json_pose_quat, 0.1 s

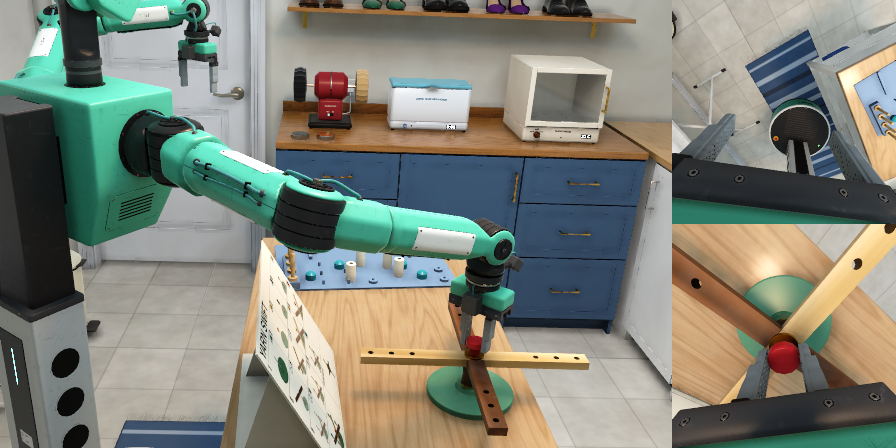R 298 -793 120, 0 0 -100, -7 -100 0, 34. L 568 251 431, 0 0 -100, 0 -100 0, 110. Base. Camera -814 -1265 818, 75 55 -37, 60 -80 4
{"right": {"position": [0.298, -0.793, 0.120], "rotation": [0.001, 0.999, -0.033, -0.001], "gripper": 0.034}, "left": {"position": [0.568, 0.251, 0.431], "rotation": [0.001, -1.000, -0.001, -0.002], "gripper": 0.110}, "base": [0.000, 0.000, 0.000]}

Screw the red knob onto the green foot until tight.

{"right": {"position": [0.299, -0.793, 0.121], "rotation": [0.003, 0.999, -0.033, -0.001], "gripper": 0.044}}
